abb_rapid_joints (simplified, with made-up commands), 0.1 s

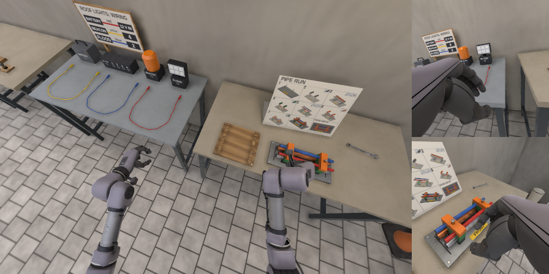R joints -5 3 115 -35 -86 93, 429 -387 185, 44 0 -90, 2 -100 1, 14, tips 15 26 124, 22 66 126, 5 43 74, -11 40 66, -27 38 59. L joints -13 17 116 28 -42 18, 475 273 153, 34 -41 -84, -94 -15 -31, 26, tips 15 -26 124, 22 -67 125, 5 -68 125, -11 -40 66, -27 -37 60. Torso joints 608. Base. Head 0 63. Camera 223 0 853, 45 0 -89, 0 -100 0
T_ROB_R: MoveAbsJ [-4.8,2.5,115.5,-34.9,-85.9,93.1], v10, fine, tool0;
T_ROB_R: g_MoveTo 13.7;
T_ROB_R: Set_thumb [14.8,26.2,124.3];
T_ROB_R: Set_index [22.2,66.5,125.9];
T_ROB_R: Set_middle [5.0,43.4,73.9];
T_ROB_R: Set_ring [-11.3,39.9,65.8];
T_ROB_R: Set_little [-27.1,37.8,59.3];
T_ROB_L: MoveAbsJ [-13.4,16.8,116.4,27.6,-41.9,17.9], v10, fine, tool0;
T_ROB_L: g_MoveTo 26.2;
T_ROB_L: Set_thumb [15.4,-26.4,124.1];
T_ROB_L: Set_index [22.3,-67.4,124.9];
T_ROB_L: Set_middle [5.0,-67.8,124.8];
T_ROB_L: Set_ring [-11.3,-40.0,66.0];
T_ROB_L: Set_little [-27.0,-37.4,59.6];
Set_torso [608.1];
Set_base [0.0,0.0,0.0];
Set_head [0.0,63.0];

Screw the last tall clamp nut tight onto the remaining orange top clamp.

T_ROB_R: MoveAbsJ [-11.0,-1.9,121.5,-38.8,-80.5,95.4], v300, fine, tool0;
T_ROB_R: Set_thumb [15.0,25.7,124.4];
T_ROB_R: Set_index [22.3,66.3,125.9];
T_ROB_R: Set_middle [5.0,44.1,73.2];
T_ROB_R: Set_ring [-11.3,39.9,65.9];
T_ROB_R: Set_little [-27.1,37.8,59.4];
T_ROB_L: MoveAbsJ [-13.4,16.8,116.4,27.5,-41.9,17.9], v10, fine, tool0;
T_ROB_L: Set_thumb [15.4,-26.5,124.1];
T_ROB_L: Set_index [22.6,-67.4,124.9];
T_ROB_L: Set_ring [-11.5,-39.9,65.2];
T_ROB_L: Set_little [-27.0,-37.4,59.7];
